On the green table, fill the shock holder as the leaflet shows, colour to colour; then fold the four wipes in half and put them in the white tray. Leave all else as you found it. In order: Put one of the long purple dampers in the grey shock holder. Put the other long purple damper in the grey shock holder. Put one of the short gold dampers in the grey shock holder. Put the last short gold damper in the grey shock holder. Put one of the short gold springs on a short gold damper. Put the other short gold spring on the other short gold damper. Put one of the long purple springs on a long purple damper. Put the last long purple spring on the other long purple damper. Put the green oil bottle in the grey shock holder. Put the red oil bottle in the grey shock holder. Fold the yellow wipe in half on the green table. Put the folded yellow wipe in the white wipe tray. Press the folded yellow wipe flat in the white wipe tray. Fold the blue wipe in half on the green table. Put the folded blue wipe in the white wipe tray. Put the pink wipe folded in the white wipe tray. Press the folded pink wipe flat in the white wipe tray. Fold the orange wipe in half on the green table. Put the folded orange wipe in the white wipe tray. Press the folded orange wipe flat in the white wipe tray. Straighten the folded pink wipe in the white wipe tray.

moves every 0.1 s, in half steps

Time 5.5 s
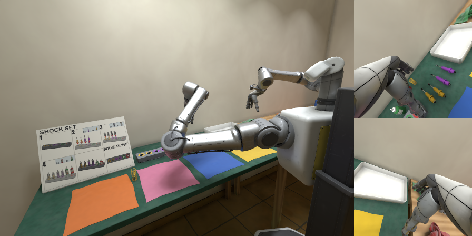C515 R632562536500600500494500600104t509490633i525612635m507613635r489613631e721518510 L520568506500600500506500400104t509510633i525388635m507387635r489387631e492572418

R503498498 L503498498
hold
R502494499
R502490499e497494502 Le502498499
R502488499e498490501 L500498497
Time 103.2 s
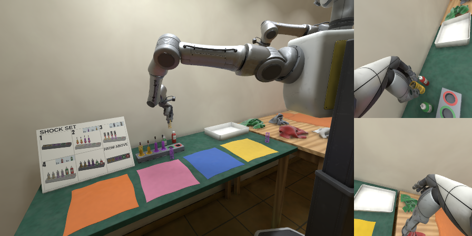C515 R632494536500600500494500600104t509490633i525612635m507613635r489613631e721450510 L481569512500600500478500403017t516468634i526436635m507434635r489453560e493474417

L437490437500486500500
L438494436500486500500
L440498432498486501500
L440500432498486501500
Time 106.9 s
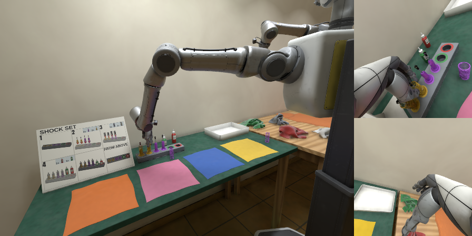C515 R632494536500600500494500600104t509490633i525612635m507613635r489613631e721450510 L451595479497600498498498400017t516468634i525436635m506435635r489453560e492482411

Lt499492498
Lt499492498
Lt499494499i500503500m500503499
Lt500498500i500501500m500501500
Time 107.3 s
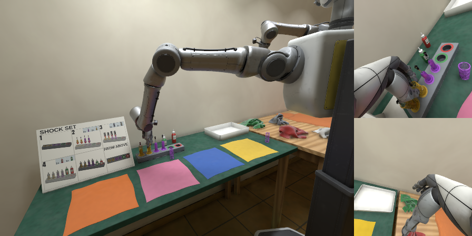C515 R632494536500600500494500600104t509490633i525612635m507613635r489613631e721450510 L451595479497600498498498400017t515468634i526436635m506434635r489453560e492482411

Lt500501500i500500499m500499500
Li500499500
Lt500501500i500499500m500499500
Li500498500m500499500
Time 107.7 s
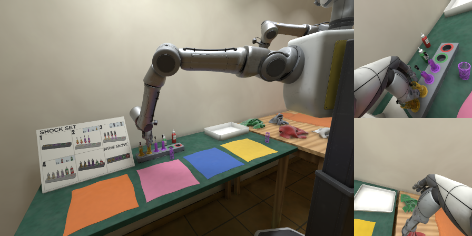C515 R632494536500600500494500600104t509490633i525612635m507613635r489613631e721450510 L451595479497600498498498400020t515470634i526434635m506433635r489453560e492482411

Lt500503500i500497500m500497500
Lt499506500i500491500m500492500r500501503
Lt499506500i500490500m500491500r500503506
Lr500503507
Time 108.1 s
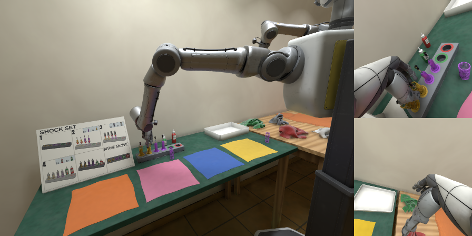C515 R632494536500600500494500600104t509490633i525612635m507613635r489613631e721450510 L451595479497600498498498400032t514475634i526427635m506426635r489454563e492482411

Lt500501500r500502507
Lm501499500r500501505
Lr500500504
hold
